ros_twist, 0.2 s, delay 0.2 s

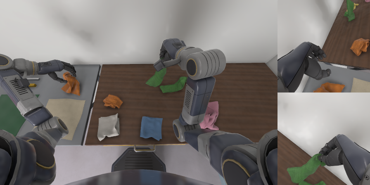R 499 -108 1132, 43 9 -90, 88 18 43, 0, tips 16 39 125, 22 52 126, 5 50 127, -13 47 121, -27 49 109. L 495 372 1002, 15 -19 -97, -61 75 -25, 40, tips 15 -19 125, 21 -74 126, 4 -75 125, -12 -75 122, -28 -77 109. Base. Head 0 57. Camera 103 1 1471, 54 0 -84, 0 -100 0

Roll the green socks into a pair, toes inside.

right_twist: {linear: {x: 0.000, y: 0.000, z: 0.000}, angular: {x: 0.00, y: 0.00, z: 0.00}}
right_gripper: {position: 0.000}
right_thumb: {thumb_x: 0.000, thumb_y: 0.000, thumb_z: 0.000}
right_index: {index_x: 0.000, index_y: 0.000, index_z: 0.000}
right_middle: {middle_x: 0.000, middle_y: 0.000, middle_z: 0.000}
right_ring: {ring_x: 0.000, ring_y: 0.000, ring_z: 0.000}
right_little: {little_x: 0.000, little_y: 0.000, little_z: 0.000}
left_twist: {linear: {x: 0.000, y: 0.000, z: 0.000}, angular: {x: 0.00, y: 0.00, z: 0.00}}
left_gripper: {position: 0.039}
left_thumb: {thumb_x: 0.000, thumb_y: 0.000, thumb_z: 0.000}
left_index: {index_x: 0.000, index_y: 0.000, index_z: 0.000}
left_middle: {middle_x: 0.000, middle_y: 0.000, middle_z: 0.000}
left_ring: {ring_x: 0.000, ring_y: 0.000, ring_z: 0.000}
left_little: {little_x: 0.000, little_y: 0.000, little_z: 0.000}
cmd_vel: {linear: {x: 0.000, y: 0.000}, angular: {z: 0.00}}
head: {pan: 0.00, tilt: 0.00}
